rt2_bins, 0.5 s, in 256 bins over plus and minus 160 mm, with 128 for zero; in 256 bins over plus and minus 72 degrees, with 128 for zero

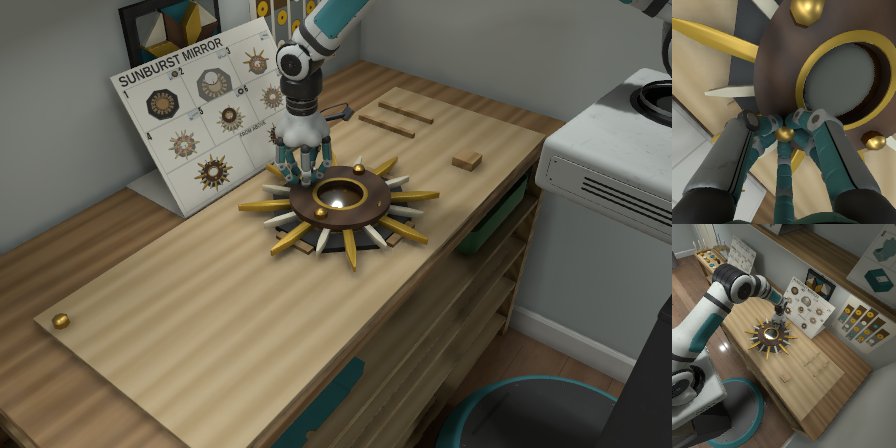R 637 211 67, 0 0 -100, -28 96 0, 19, tips 0 -16 147, 16 -6 146, 12 14 147, -11 15 147, -17 -5 146. Base. Camera -111 902 743, 54 -57 -62, -72 -69 1

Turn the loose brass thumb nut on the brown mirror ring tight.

0 127 128 128 129 128 28 247 128 128 128 128 130 128 127 128 129 128 128 128 128 127 128 128 128 128
